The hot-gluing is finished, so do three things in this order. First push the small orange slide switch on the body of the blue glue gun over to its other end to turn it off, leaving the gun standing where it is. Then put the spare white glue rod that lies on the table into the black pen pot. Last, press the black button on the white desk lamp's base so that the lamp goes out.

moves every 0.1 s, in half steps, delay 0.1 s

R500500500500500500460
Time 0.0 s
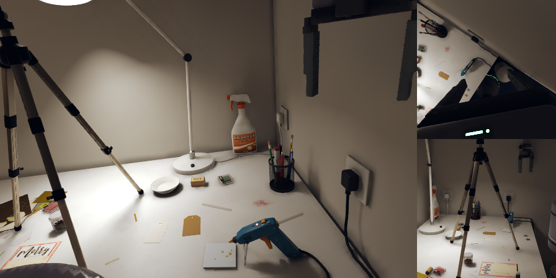C520 R552523346500600500574500432110e487442301

R492506505500496500460
R482514512499490497460
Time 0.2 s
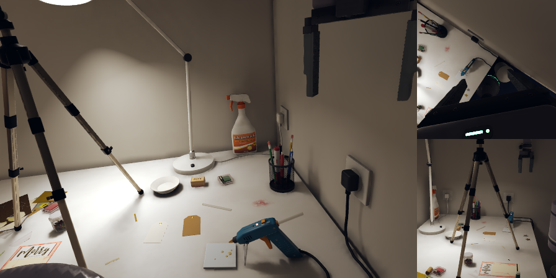C520 R552523346500600500574500433107e487442301

R467524524498480495460
R453534533498472493461
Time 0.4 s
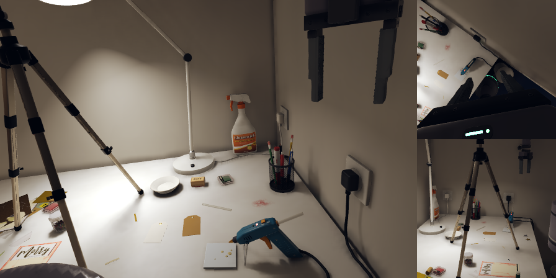C520 R549525348502600499577498437063e486441301

R444540538497468492500
R442540540497466492500
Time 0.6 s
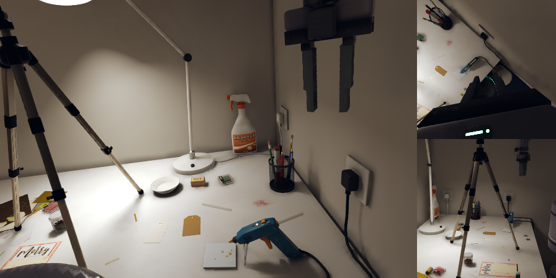C520 R543530352505600498584495446035e483440303

R444542540497466492500
R444542540497466492500
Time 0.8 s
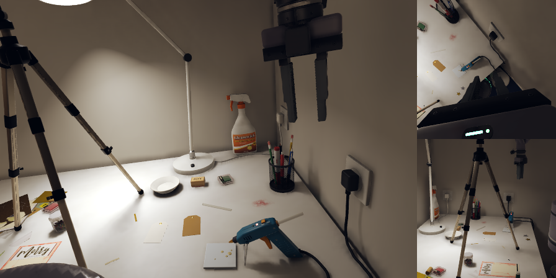C520 R537534357508600498590492458035e479439304

R444542540498466493500
R444540538498466495500
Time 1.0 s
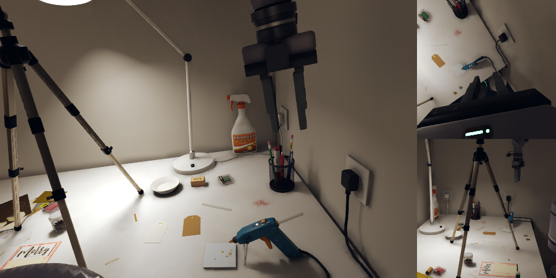C520 R530539361512599497595488471035e476439307

R451534532498472495500
R465526525500480496500
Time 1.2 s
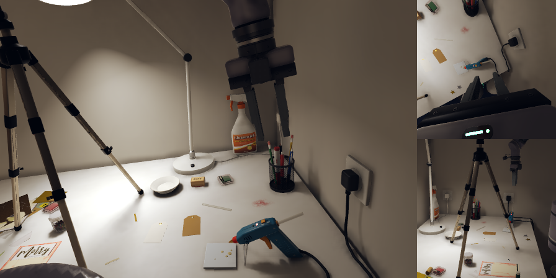C520 R524544365514599497597485483035e474439309

R479516515501488498500
hold
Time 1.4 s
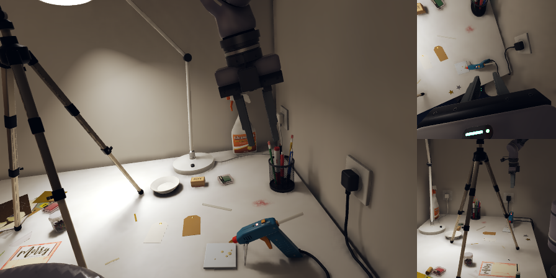C520 R521546368516599498598484490035e472439311

hold
hold
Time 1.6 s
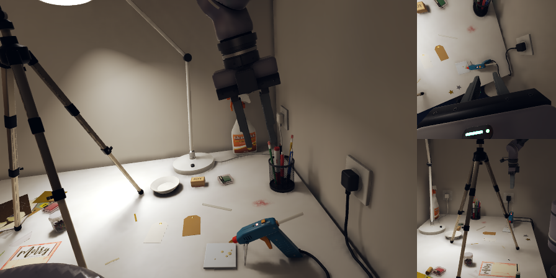C520 R520547368516599498598484491035e472440311

hold
R500504500
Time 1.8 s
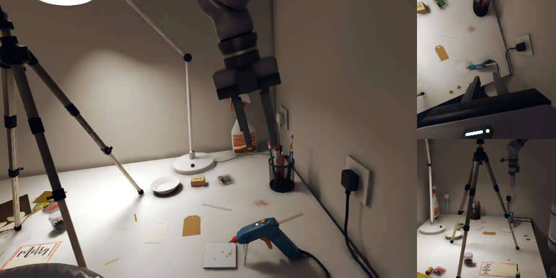C520 R521547368516599499598484490035e472439311

R500514500e500514500
R500526500e500528500
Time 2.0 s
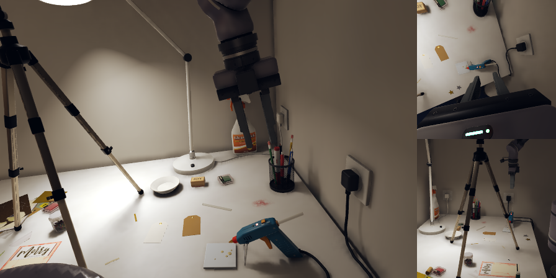C520 R521547368516599499598484490035e472440311

R500538500e500538500
R500546500e501542503
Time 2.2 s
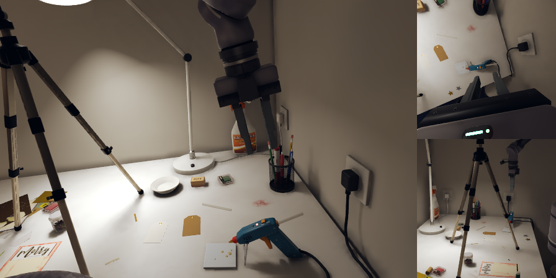C520 R521551368516599499598484490035e472443311

R500550500e503544503
R500544500e502542501
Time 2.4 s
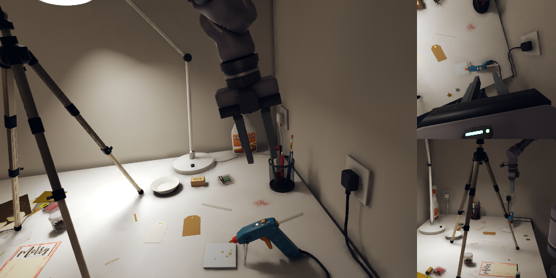C520 R521557368516599499598484490035e472447312

R500538500e500540500
R500538500e500538500
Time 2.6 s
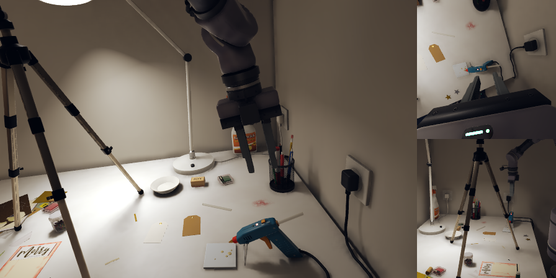C520 R521562368516599499598484490035e472452312

R500538500e500538500
R500538500e500540500
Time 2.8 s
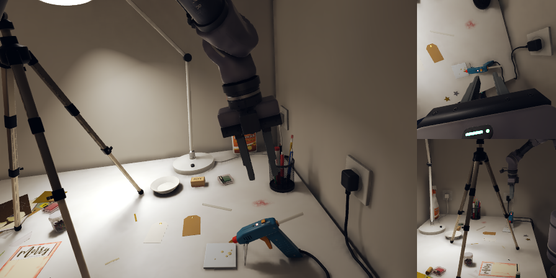C520 R521566368516599499598484490035e472456312

R500538500e500540500
R500540500e500540500
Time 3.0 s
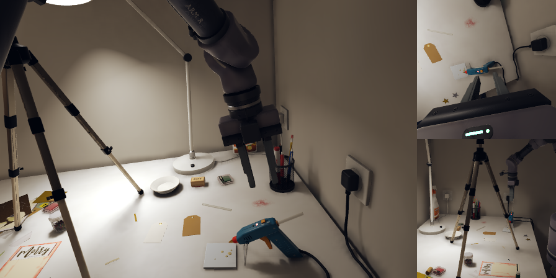C520 R521570368516599499598484490035e472461312

R500538500e500540500
R500540500e500540500
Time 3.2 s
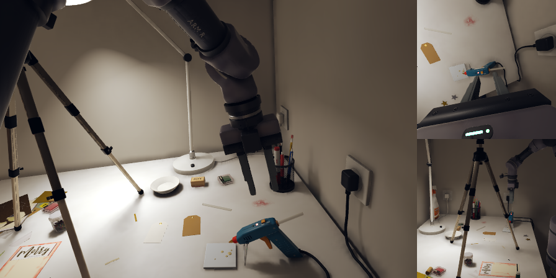C520 R521575368516599499598484490035e472465312

R500538500e500540500
R500532500e497538497
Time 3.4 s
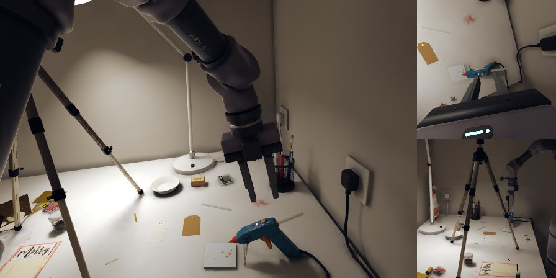C520 R521579368516599499598484490035e472470312

R500518500e498528495
R500506500
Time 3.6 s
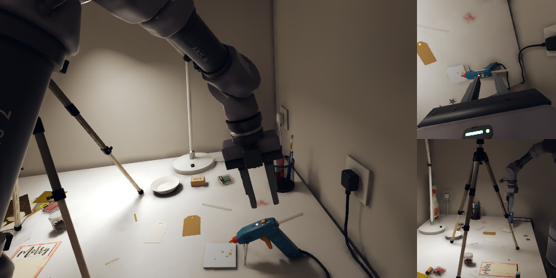C520 R521582368516599499598484490035e472474312

hold
hold
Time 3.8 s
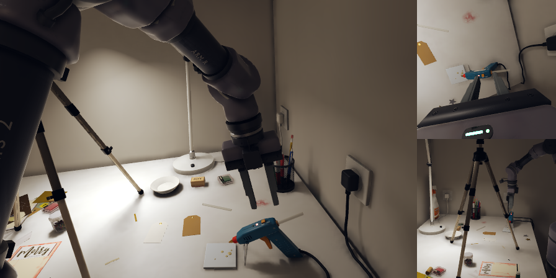C520 R521582368516599499598484490035e472476311

hold
hold
R502526494
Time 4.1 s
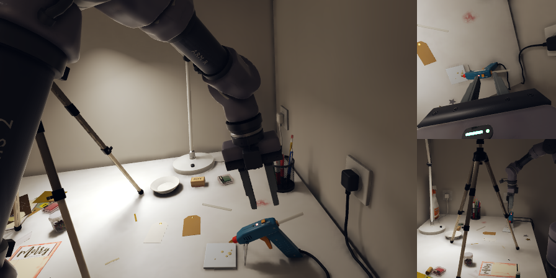C520 R521583368516599499598484490035e472476311

R505548491
R506546496
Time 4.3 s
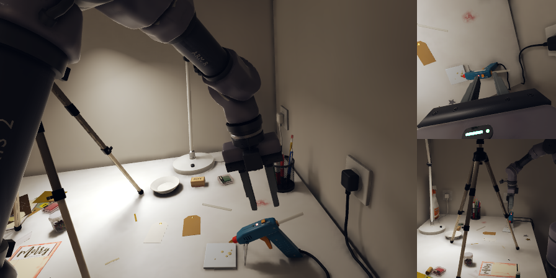C520 R521585368516599499598484490035e473476312

R503532497
R503520499
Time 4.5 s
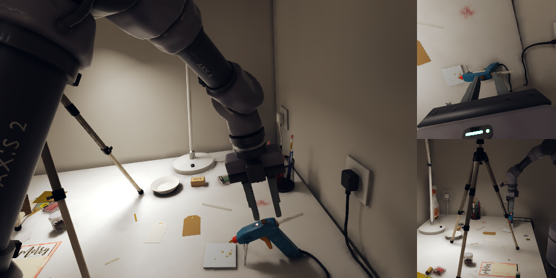C520 R522590367516599498598484490035e474478314

R502510501500500500495
R500504500
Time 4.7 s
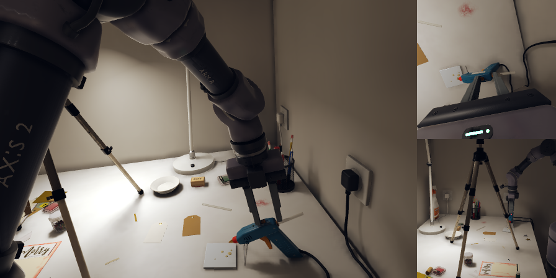C520 R522593367516599499598484490035e475479314

R500502500501498503491
R500502500500500504500
